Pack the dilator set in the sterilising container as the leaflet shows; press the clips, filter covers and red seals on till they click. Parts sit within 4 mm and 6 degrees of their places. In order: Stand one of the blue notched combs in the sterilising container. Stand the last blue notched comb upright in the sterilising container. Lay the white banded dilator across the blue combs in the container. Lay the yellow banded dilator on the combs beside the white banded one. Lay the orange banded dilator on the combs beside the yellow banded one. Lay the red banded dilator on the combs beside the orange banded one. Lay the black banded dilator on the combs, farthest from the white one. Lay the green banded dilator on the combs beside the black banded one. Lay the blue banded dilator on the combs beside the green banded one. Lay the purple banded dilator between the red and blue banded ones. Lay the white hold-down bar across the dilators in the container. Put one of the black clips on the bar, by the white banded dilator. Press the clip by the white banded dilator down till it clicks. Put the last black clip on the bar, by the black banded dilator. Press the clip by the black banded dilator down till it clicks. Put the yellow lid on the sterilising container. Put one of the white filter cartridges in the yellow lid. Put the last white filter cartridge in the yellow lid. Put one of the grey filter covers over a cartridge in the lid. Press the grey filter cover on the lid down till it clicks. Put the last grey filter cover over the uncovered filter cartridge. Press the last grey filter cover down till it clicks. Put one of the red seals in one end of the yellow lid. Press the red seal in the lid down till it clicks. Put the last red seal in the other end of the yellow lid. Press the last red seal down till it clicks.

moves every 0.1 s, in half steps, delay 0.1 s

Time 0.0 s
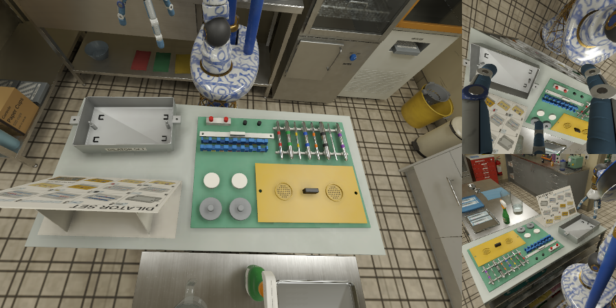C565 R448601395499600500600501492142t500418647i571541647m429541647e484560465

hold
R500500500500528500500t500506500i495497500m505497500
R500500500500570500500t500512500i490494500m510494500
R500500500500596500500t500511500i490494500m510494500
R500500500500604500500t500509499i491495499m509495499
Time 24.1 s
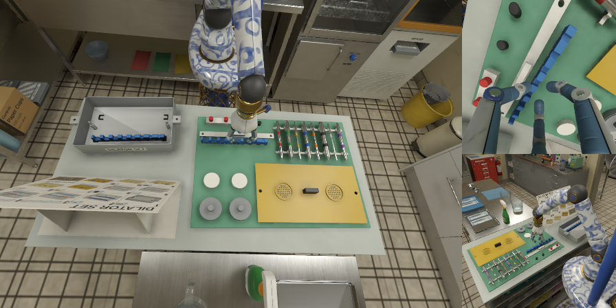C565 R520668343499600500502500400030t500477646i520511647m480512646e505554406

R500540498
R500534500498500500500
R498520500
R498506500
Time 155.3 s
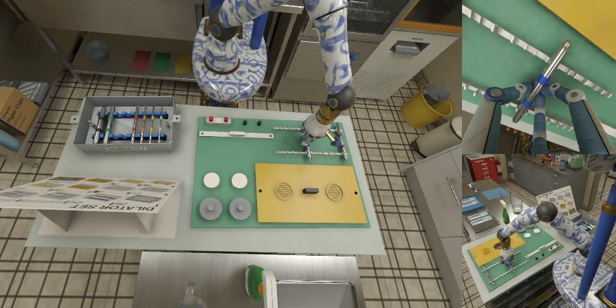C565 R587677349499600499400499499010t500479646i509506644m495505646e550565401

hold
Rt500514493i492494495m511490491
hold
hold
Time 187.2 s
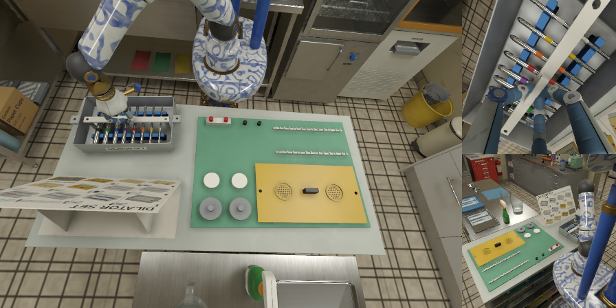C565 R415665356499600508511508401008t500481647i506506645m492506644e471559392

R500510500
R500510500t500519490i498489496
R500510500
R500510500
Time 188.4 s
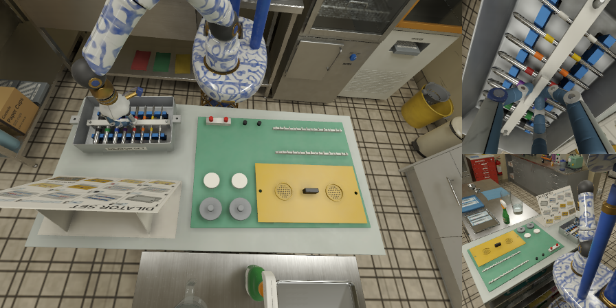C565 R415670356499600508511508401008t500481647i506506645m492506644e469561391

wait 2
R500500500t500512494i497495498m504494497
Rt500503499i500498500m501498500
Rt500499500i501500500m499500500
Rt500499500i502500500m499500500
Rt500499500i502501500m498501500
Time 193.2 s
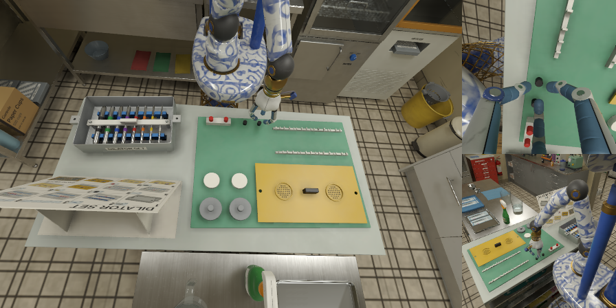C565 R542669368499600499468499405029t500477646i519511646m480511647e515544413

hold
R500518498
R500538498
R500542498
R498534500
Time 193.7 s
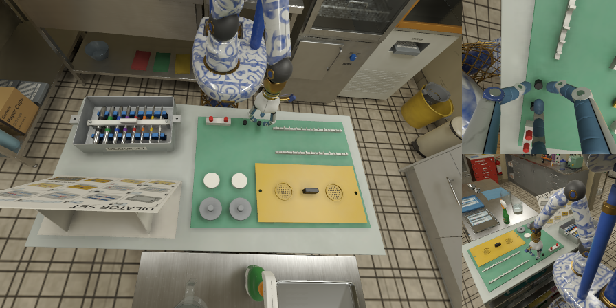C565 R542674367499600499468499405029t500477646i519511646m480511647e517546409

R498518502
R500504500
R500500500
Rt500503500i498499500m503499500
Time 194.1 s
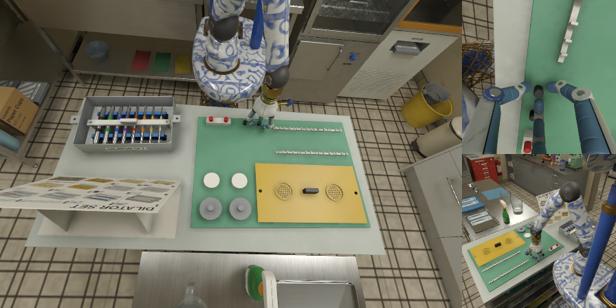C565 R542678367499600499468499405029t500477646i519511646m480511647e519547406

Rt500505500i496498500m505498500
hold
Rt500505500i496498500m505497500
Rt500505500i496498500m504497500
Rt500505500i496498500m505497500
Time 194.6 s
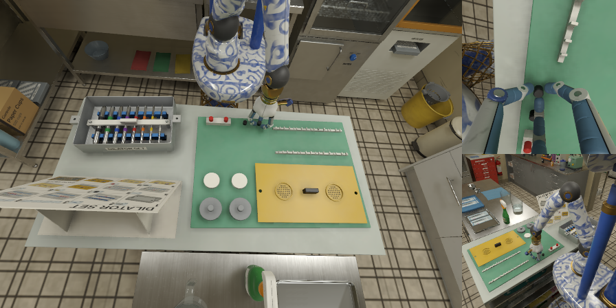C565 R542678367499600499468499405020t500482646i516509646m485509647e519547406

Rt500505500i496498500m505497500
Rt500502499i498498499m503498498
Rt500505497i493495496m508495495
Rt500509494i488492492m513493491
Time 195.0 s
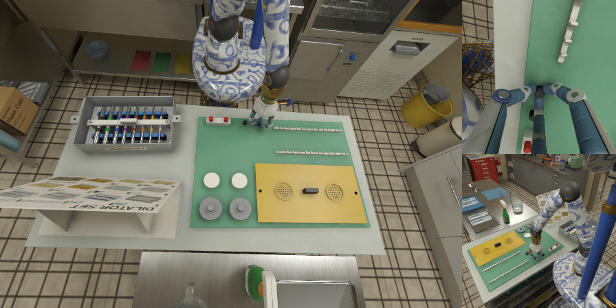C565 R542678367499600499468499405014t500486647i514508647m488507648e519547406

Rt500511494i487492492m513492492
Rt500510495i487493493m512493493
hold
hold
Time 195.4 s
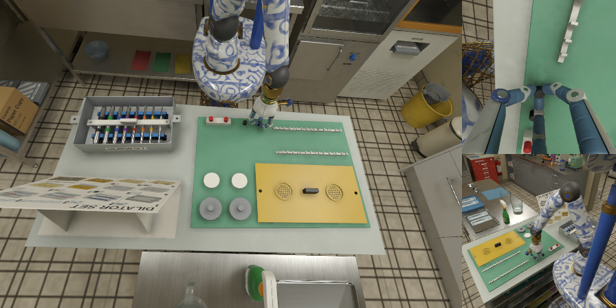C565 R542678367499600499468499405011t500486646i513507646m489506646e519547406

R500478500
R496456499
R482438499
R465428496500502500500
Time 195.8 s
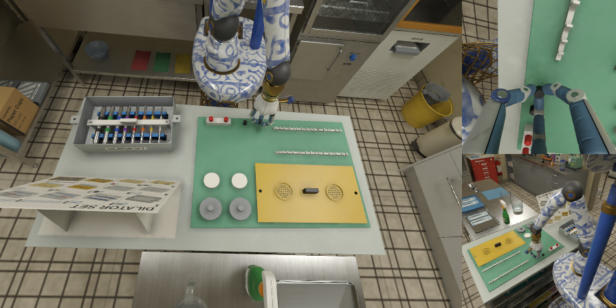C565 R542674367499600499468499405011t500486646i513507646m489506646e517546409

R440434495500506500500
R420452494502506500500
R407470492502506500500
R401484491500506500500
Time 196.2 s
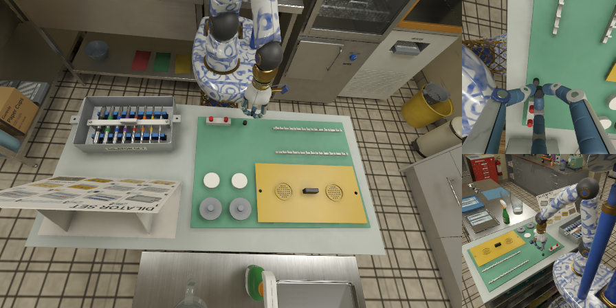C565 R529660366500600499465499406011t500486646i513507646m489506646e507541422

R397494492500508500500
R399500492500508502500
R399502492500506502500
R397500492500506502500
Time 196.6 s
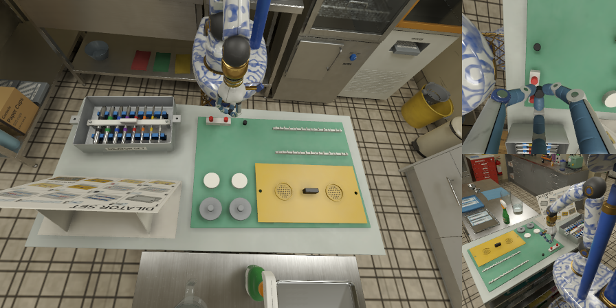C565 R507658365501600499460500408011t500486646i513507646m489506646e502540425

R397500490500508502500
R397502490500508502500
R397502492500506500500
R397502490498506500500
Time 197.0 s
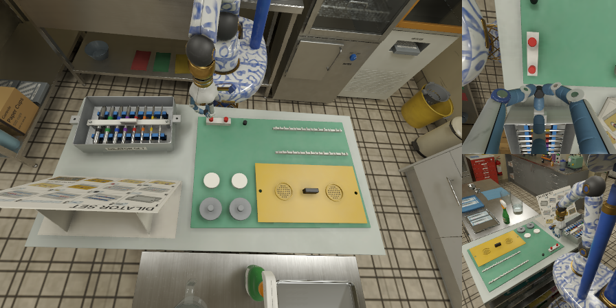C565 R484658363501600500455500411011t500486646i513507646m489506646e499541422

R397506490498508502500
R399510492500506502500
R407516492500504502500
R417524493500504502500
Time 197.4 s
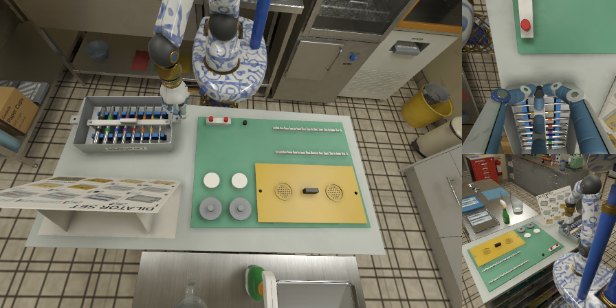C565 R462659361502600499451500413011t500486646i513507646m489506646e494543414

R448530495
R477532498
R494522501
hold
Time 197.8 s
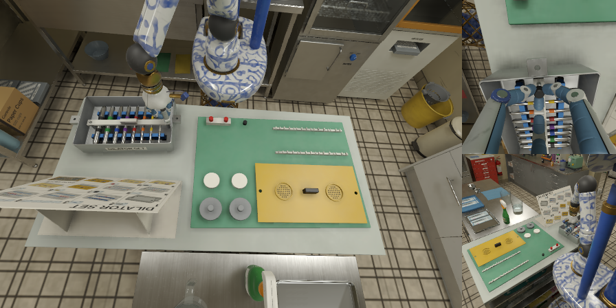C565 R449665360502600500449501414011t500486646i513507646m489506646e489547405

R500500500
hold
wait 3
R502502500
R502504500500500498500
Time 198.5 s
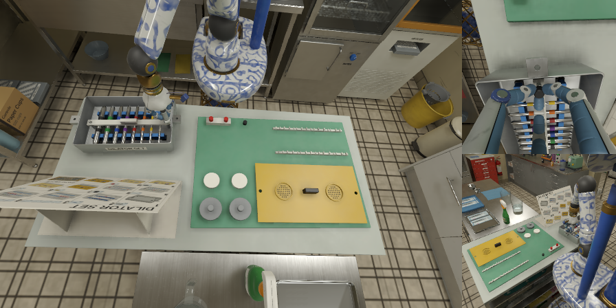C565 R449666360501600499450500414011t500486646i513507646m489506646e488547404

R502506500i488492493m511493494
R500506500
R500508500
R500508500
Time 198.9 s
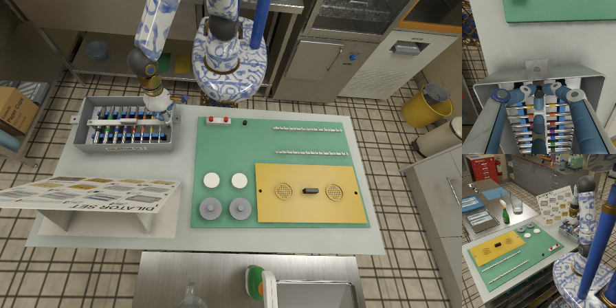C565 R449667360502600499450500414011t500486646i513507646m489506646e488548403

R500508500
R500508500
R500508500
R500508500
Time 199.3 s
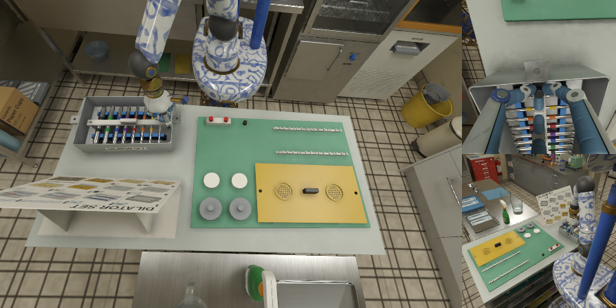C565 R449669360502600499450500414011t500486646i513507646m489506646e487548402

R500508500
R500500500
R500498500
hold
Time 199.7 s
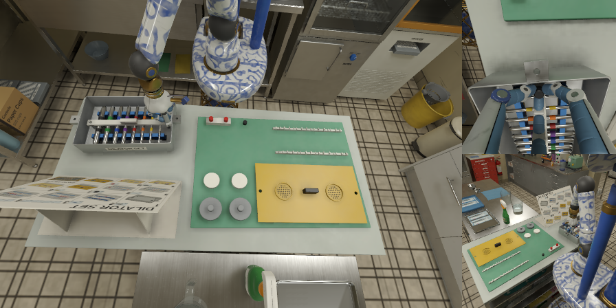C565 R449669360502600499450500414011t500486646i512507646m489506646e487548402

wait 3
Rt500507497i491495496m508495496
Rt500502499i497498499m502499499
Rt500499500i501500500m499500500
Rt500499500i501500500m499501500
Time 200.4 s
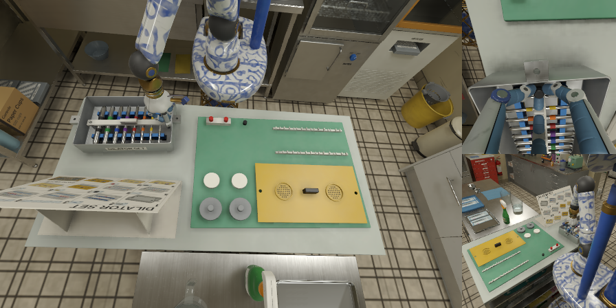C565 R449669360502600499450500414013t500485646i513508646m488507646e487548402

Rt500498500i502501500m499501500
Rt500498500m498501500
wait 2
R500498500t500499500m498501500
R500488500t500499500i501501500
R500478500t500503500i498499500m503499500
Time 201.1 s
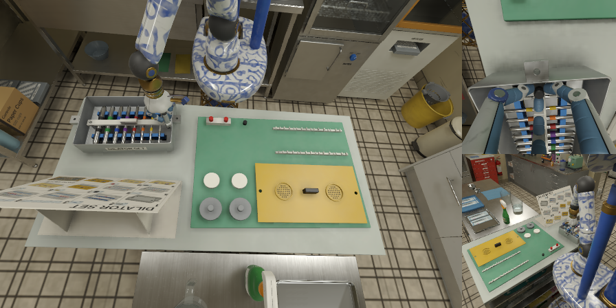C565 R449669360502600499450500414018t500483646i515508646m485508646e487548402

R500478500t500504500i496498500m504498500
R500482498t500504500m504498500
Rt500504500i496498500m504498500
Rt500504500i496498500m504498500
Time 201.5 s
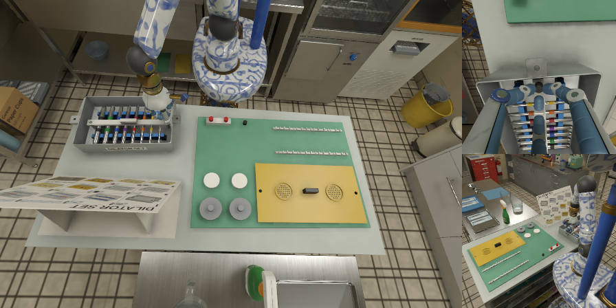C565 R449665360502600499450500414012t500486646i513507646m488507647e488547405

R500504500t500504500i496498500m504498500
R500508500t500504500i496498500m504497500
R500510500t500504500i496498500m504497500
R500512500t500504500i496497500m505497500
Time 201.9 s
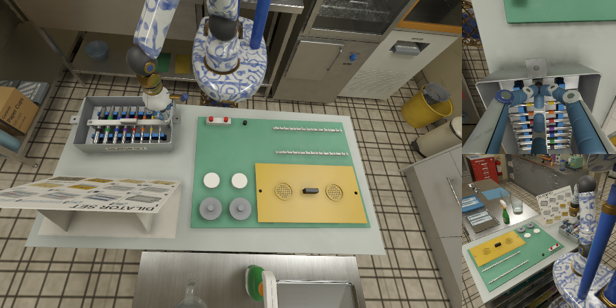C565 R449666360502600499450500414003t500491646i508505647m492505647e488547404

R500514500i499499499m502499499
R500520500t500505497i493496495m508496495
R500526500t500509494i487492491m513492491
R502528500t500512492i482489488m518489488
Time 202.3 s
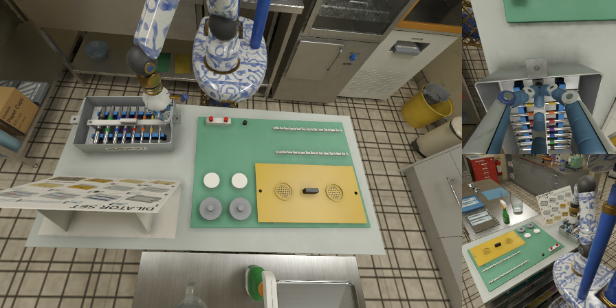C565 R449666360502600499449500414002t500492647i508505647m493505647e488547404

R502526500
hold
Rt500513494
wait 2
R502504500
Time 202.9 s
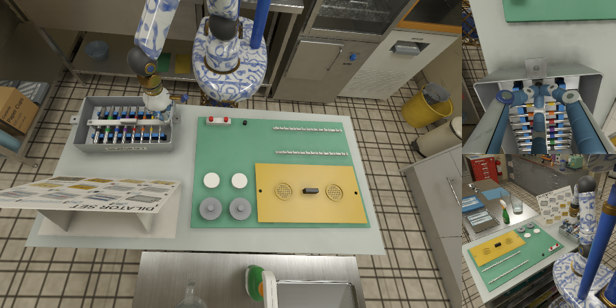C565 R449666360501600499449500414002t500491646i509505647m492505647e488547404

R506484501i483490489m517490489
R533466502500492498500t500506496i489494492m511494492
R560458507498484500500t500492500i504502499m496502498
R571470510500476502500t500485501i512507501m487507500
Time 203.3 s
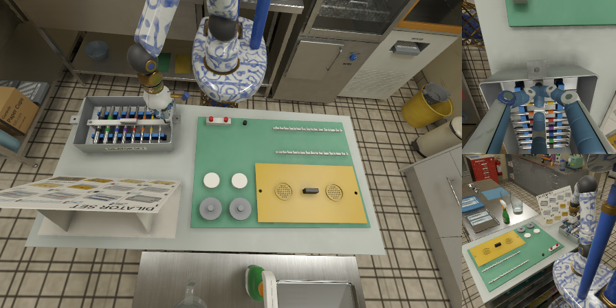C565 R452663360502600499452500413000t500494645i506504646m494504646e490546407

R570486508500468500500t500485502i513507502
R568494506500466500500t500491501i510506502m490506502
R568496508500464500500
R568498508500464500500
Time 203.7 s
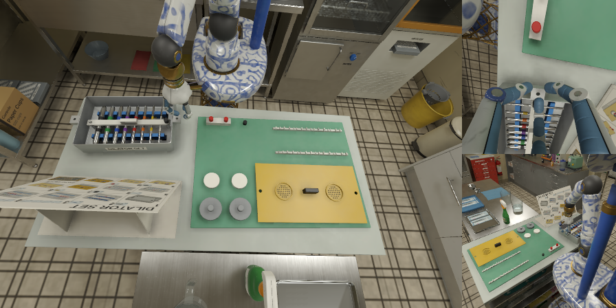C565 R468658362501600499472499404025t500478647i518510647m483510646e496542417

R568500506500466500500
R568500506500466500500
R568500508500466500500
R568500508500466500500
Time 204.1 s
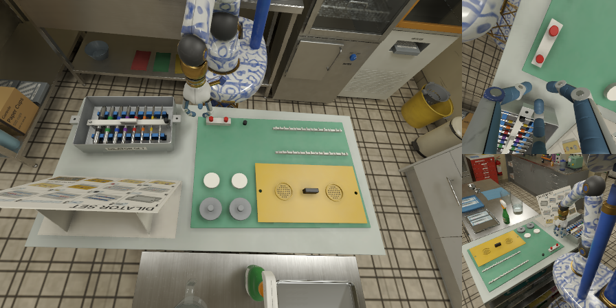C565 R483658363500600499499499400028t500478646i519511647m481511647e499541422

R568500506500466500500
R568500506500464500500
R568500508500464500500
R568502508500466500500
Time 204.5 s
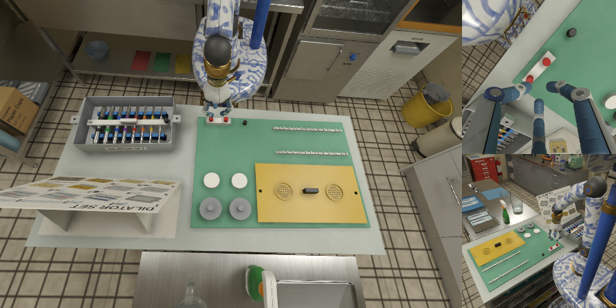C565 R499658365500600499526499404028t500478646i519511647m481511647e501540425

R568504506502466500500
R566508506502466500500
R566514506500466498500
R564526507500470498500
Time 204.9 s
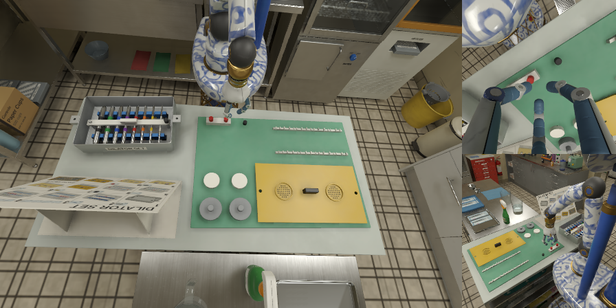C565 R514659366499600499551500414028t500478646i519511647m481511647e504540425

R560538505500476500500
R539542503500486500500
R517538503
R502522502
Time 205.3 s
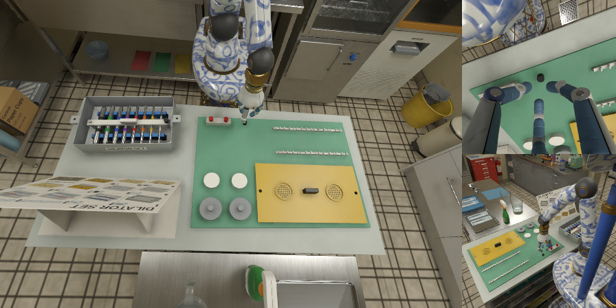C565 R527667367499600499566500425028t500478646i519511647m481511647e508542417

hold
hold
hold
hold
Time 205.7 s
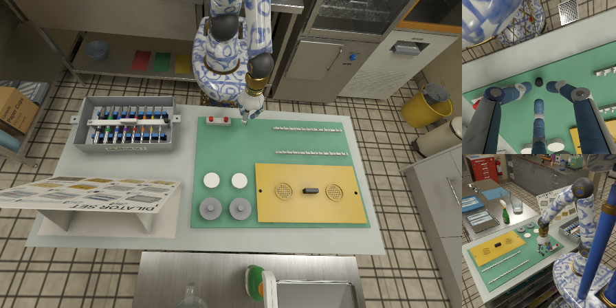C565 R527669368499600499566500425028t500478646i519511647m481511647e509543415

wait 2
R500518500
R500538498
R500540498
R500534500
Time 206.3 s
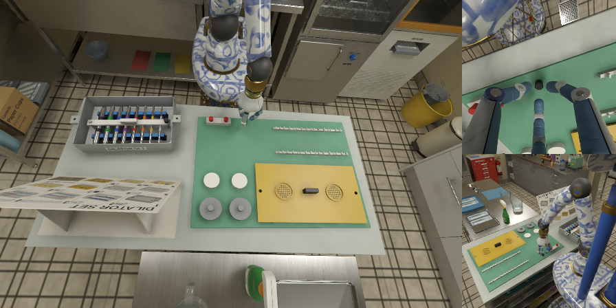C565 R527674367499600499566500425028t500478646i519511647m481511647e510544411

R500520502
hold
hold
Rt500502500i497498500m502499500
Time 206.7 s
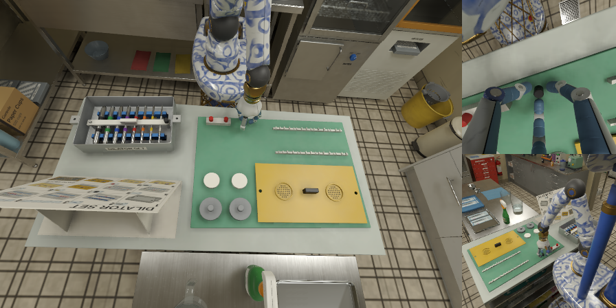C565 R527679367499600499566500425028t500478646i519511647m481511647e511546406

Rt500505500i495497500m504498500
Rm504497500
Rt500505500i495497500m504497500
Rt500505500i495497500m505497500
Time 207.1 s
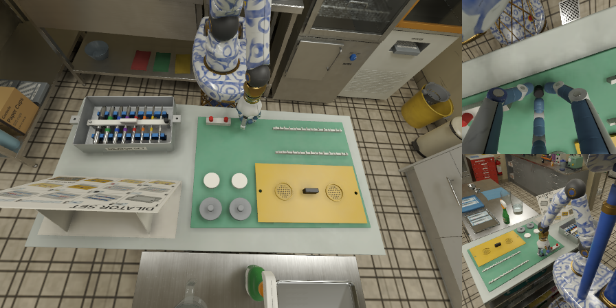C565 R527678367499600499566500425021t500482646i516509647m484509647e511546406

Rt500504500i495497500m505498500
Rt500501500i499499499m505498500
Rt500503499i495497497m504498498
Rt500507496i490494494m509495494
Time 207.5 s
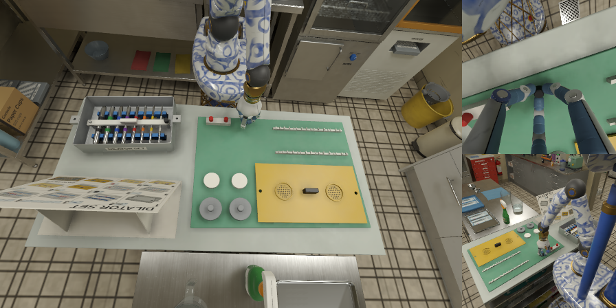C565 R527678367499600499566500425014t500485647i513507648m487508648e511546406

Rt500511494i485492491m513492491
hold
Ri486492492
hold
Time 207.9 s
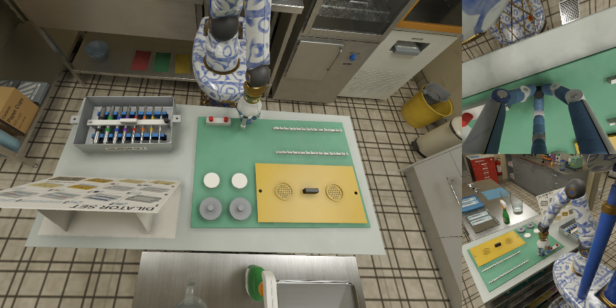C565 R527678367499600499566500425011t500486646i511507646m488507646e511546406

hold
R498478498
R494452499
R480432500
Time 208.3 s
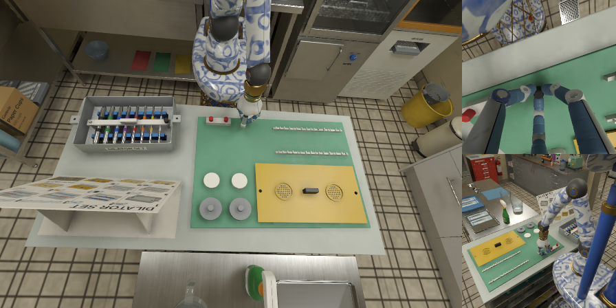C565 R527675367499600499566500425011t500486646i511507646m488507646e510545408

R461426497
R434436494502500500500
R411452492
R399472490
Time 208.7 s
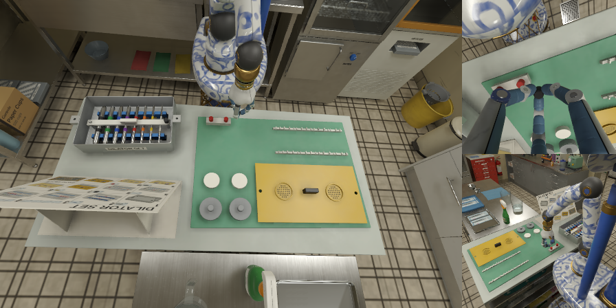C565 R516660366500600499566500425011t500486646i511507646m488507646e504541423

R395488490
R393496491
R391500491502502502500
R391502491
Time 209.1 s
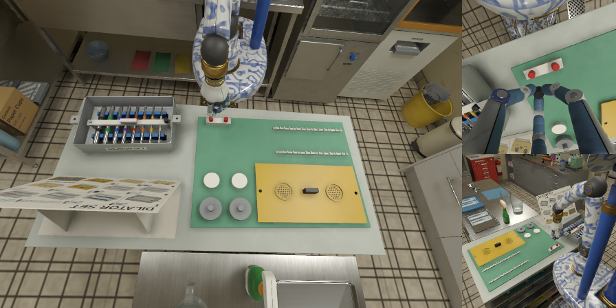C565 R492657364500600500566500425011t500486646i511507646m488507646e500540425

R390502489
R392500489
R391502491
R391502491501500504500
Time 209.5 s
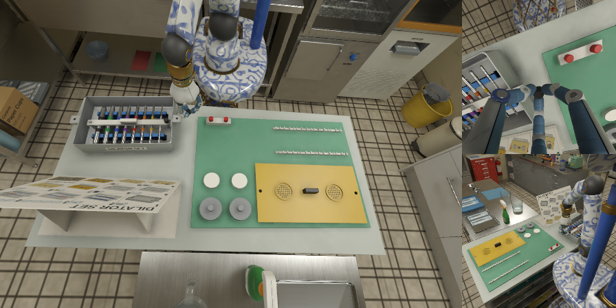C565 R469657362500600501565500424011t500486646i511507646m488507646e496541419

R393502491
R393502491500502502500
R390502489
R390502489
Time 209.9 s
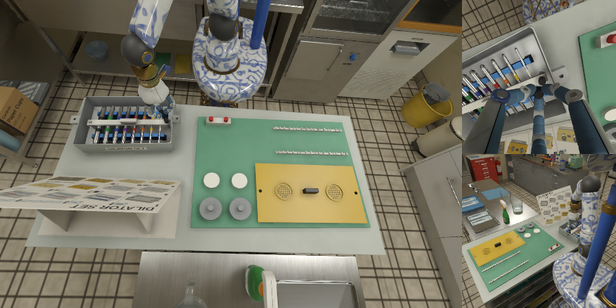C565 R445658361500600502565501424011t500486646i511507646m488507646e488545410

R393502491501500504500t500510495i488492493m512492493
R393502493
R393502491500502502500
R393502491
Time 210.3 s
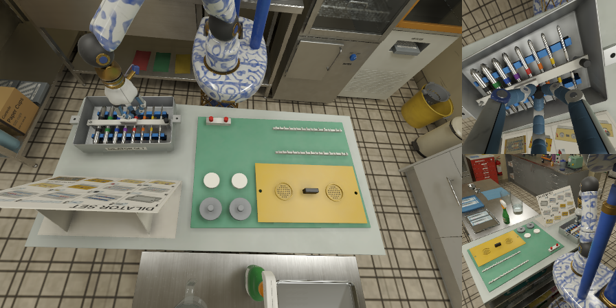C565 R421658359499600502564502423011t500486646i512506646m488506646e477551401

R393502491500500502500
R393504491
R393506491e438558471
R401516491500502502500e439564474
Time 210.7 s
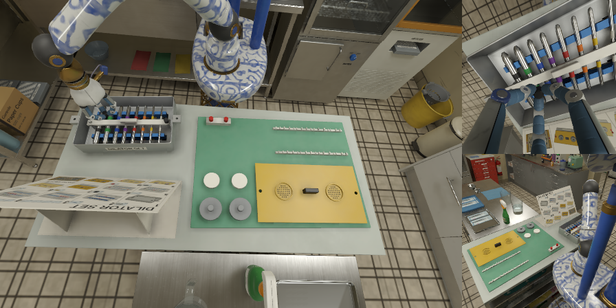C565 R397658357499600503564503423011t500486646i512506646m488506646e463562395

R415524491e440564482
R442532496
R473536499
R491522497
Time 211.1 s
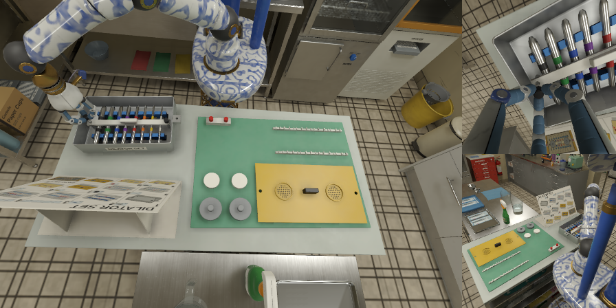C565 R381664356499600504564504423011t500486646i512506646m488506646e450575390

hold
R500500500
hold
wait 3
R502502500
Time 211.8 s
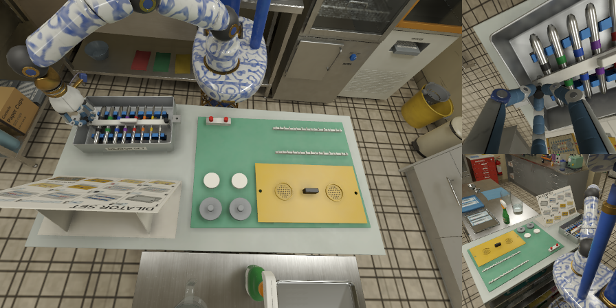C565 R381666355498600504563504423011t500486646i512506646m488506646e449577390

R502506502500500502500
R502506502
R500506500
R500508500
